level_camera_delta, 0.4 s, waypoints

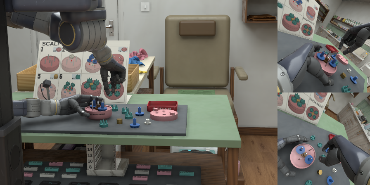R -111 365 1697, 0 100 0, 49 0 87, 10, tips 15 29 124, 15 65 126, 6 44 74, -10 40 66, -21 39 60. L -173 434 1706, 94 25 -23, -28 18 -94, 96, tips 15 21 118, 21 -115 119, 4 -115 120, -12 -116 116, -28 -111 97. Base. Camera 485, 0 22 98, 100 1 0

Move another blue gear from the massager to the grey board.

R470516491501509500499t500500500i500499500m500500499r500500499l500500500 L500500500500500500500t500500500i500500500m500500500r500500500l500499499
